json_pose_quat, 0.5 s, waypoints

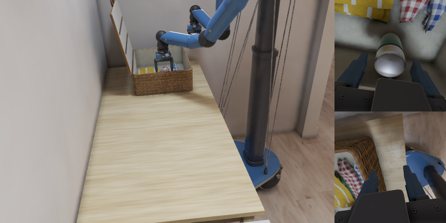R 213 -497 185, 7 0 -100, -100 0 -7, 51. L 457 -150 133, 0 0 -100, -100 0 0, 86. Base. Camera 558 1657 926, -5 -86 -52, -99 9 -6
{"right": {"position": [0.213, -0.497, 0.185], "rotation": [0.026, -0.708, 0.706, -0.025], "gripper": 0.051}, "left": {"position": [0.457, -0.150, 0.133], "rotation": [0.000, 0.708, -0.706, 0.002], "gripper": 0.086}, "base": [0.000, 0.000, 0.000]}

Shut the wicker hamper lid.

{"left": {"position": [0.467, -0.136, 0.218], "rotation": [0.036, 0.707, -0.705, 0.038]}}
